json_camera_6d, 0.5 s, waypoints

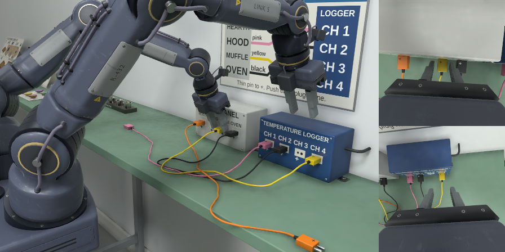R 260 -38 851, 31 80 52, 64 22 -73, 42. L 93 0 1167, 31 80 52, 64 23 -73, 38. Base. Camera 406, 0 -96 -29
{"right": {"position": [0.260, -0.038, 0.851], "rotation": [0.699, -0.562, 0.443, 0.643, 0.221, -0.734], "gripper": 0.042}, "left": {"position": [0.093, 0.000, 1.167], "rotation": [0.703, -0.558, 0.441, 0.640, 0.226, -0.734], "gripper": 0.038}, "base": [0.000, 0.000, 0.000]}

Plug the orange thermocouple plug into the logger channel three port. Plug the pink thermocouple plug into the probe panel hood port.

{"right": {"position": [0.252, -0.016, 0.828], "rotation": [0.806, -0.514, 0.293, 0.470, 0.256, -0.845], "gripper": 0.042}, "left": {"position": [0.070, -0.046, 1.142], "rotation": [0.600, -0.588, 0.543, 0.756, 0.194, -0.625], "gripper": 0.042}, "base": [0.000, 0.000, 0.000]}
